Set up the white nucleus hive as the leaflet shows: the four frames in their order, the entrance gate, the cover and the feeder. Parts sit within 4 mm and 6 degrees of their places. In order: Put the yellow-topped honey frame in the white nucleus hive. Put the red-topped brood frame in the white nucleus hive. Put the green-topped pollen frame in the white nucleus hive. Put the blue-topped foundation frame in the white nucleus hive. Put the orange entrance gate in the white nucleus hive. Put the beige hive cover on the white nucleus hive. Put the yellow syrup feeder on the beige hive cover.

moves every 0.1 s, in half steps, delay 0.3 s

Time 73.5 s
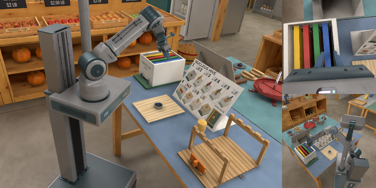C533 R557673644537591520546500411030e515583557

R503508380495500506500
R501508380495500506500
R504510382498500507500e499468421
R504510382498500507500e499472421
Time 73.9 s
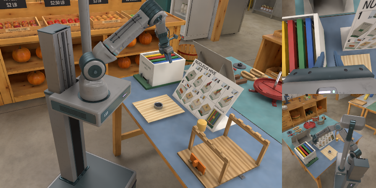C533 R558672621534592518546500411030e516572541

R504510382496500507500e495474422
R501508380495500506500e490476426
R501508380495500506500
R504508382496500507500
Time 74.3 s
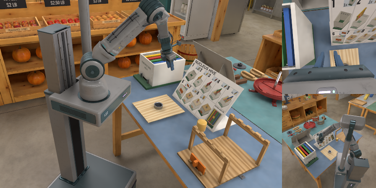C533 R559674597530594516546501411030e515564526

R504510382
R504510382497500505500
R503508380497500505500
R504508382
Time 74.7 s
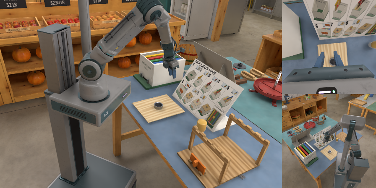C533 R559675573526596514546500411030e513560511

R504510382499500502500e481498424
R502510382499500502500e481500422
R504510382e478504421
R504508382e473504425
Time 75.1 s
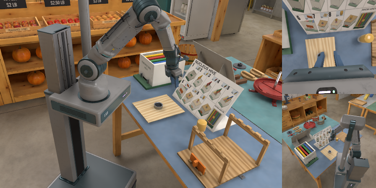C533 R560677549523596513546501411030e509557496

R504508382498500501500e471508425
R504508382e468512424
R504510382e468516422
R506508381499500498500e463518421
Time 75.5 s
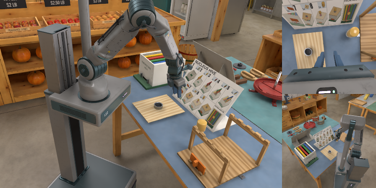C533 R561679525522597512546501411030e504557480

R506508381501500498500
R504508384501500498500
R504510384503502497500
R506508383503500495500
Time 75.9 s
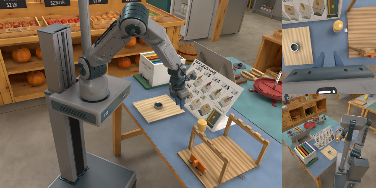C533 R562681502523597512547500412030e497560464

R504508382503500495500
R506508381501500496500e449546428
R506510383503500495500
R507514385502500493500
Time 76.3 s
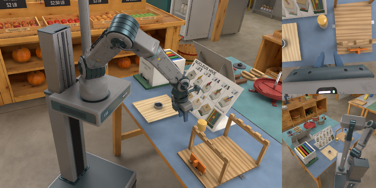C533 R563683478525596514547501412030e488567449

R509522386502502493500
R513536392504502493500
R518556409505500490500
R521576433505500488500e492590452
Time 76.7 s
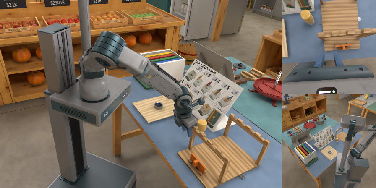C533 R565685454529595515547500412030e478577434

R522576462503500491500
R517560487502500493500
R512536498501500496500
R504518501
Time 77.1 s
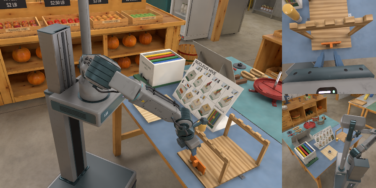C533 R568697437535592519546500411030e474593424

hold
hold
hold
hold
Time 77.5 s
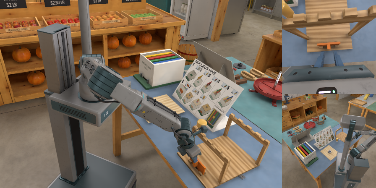C533 R570704436537591520547500411030e476601421

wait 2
R508520506
R516540512
R521552513
R520546511
R515540508
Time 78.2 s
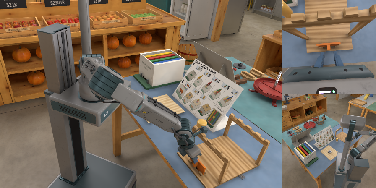C533 R571706437537591520546500411030e477601421

R512532507
R509520503
hold
hold
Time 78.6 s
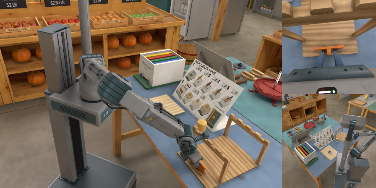C533 R575715439537591520547500412030e483608422

hold
R500500500500500500470
hold
hold
hold
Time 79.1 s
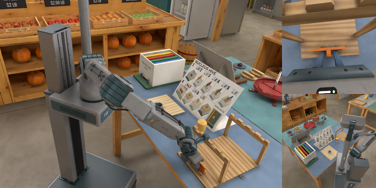C533 R576717440537591520546500411030e485609422

R500488500
R498468501
R489448499e474470497
R472434498
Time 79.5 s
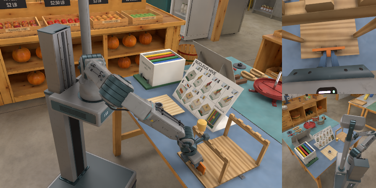C533 R576717440537591520546500411013e485609422

R459436517497500505500
R452454556495500510500
R456474595493500517500
R460490610491498517500
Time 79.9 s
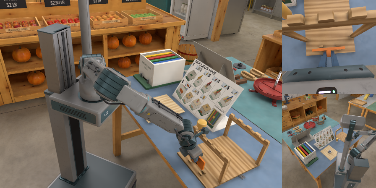C533 R572706439537591519546500411013e480603422

R463496612491498517500
R465498611493500517500e564438581
R467496610493500517500e561446584
R469496612494500514500e560454588
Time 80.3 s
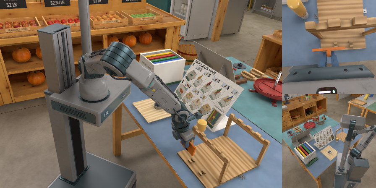C533 R563702457528595514547500412013e485585432

R470498614493500512500e560460593
R470498616493500512500
R472498613495500510500
R474498614497500509500
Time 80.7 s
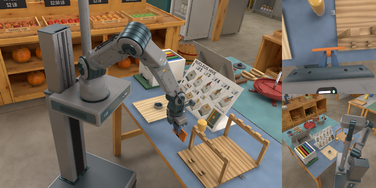C533 R557701480518598509546500411013e499573450

R477498616496500507500
R479498615496500507500
R481500615497498505500e534500577
R482500614499498504500e530504572
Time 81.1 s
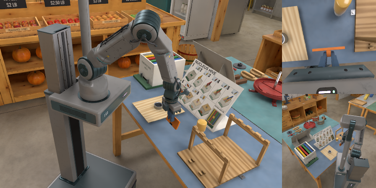C533 R551701503511599506546500411013e509567469

R483500616e528504577
R481498617e524504580
R479500617500500500500e521506582
R477500616e517506583
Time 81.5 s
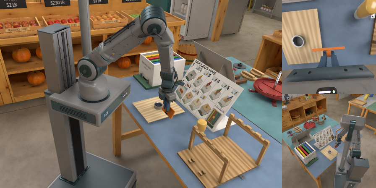C533 R547701526507600504547500412013e516566486

R474502614501500498500e512508586
R474500614503500495500
R470500614505500494500
R470500614504500493500
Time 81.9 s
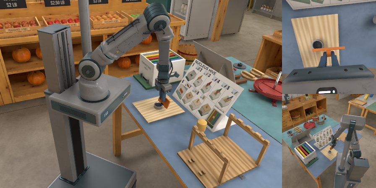C533 R543701550507600504547500412013e520567502

R465502613505500490500
R463502612507500488500e479504594
R460500610509500487500
R460500610509500487500
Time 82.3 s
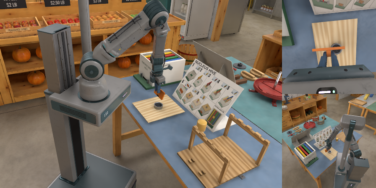C533 R537701573511599506547500412013e520568521

R459500611508500485500
R459502611507500483500
R457502607509500483500
R459500605511500482500
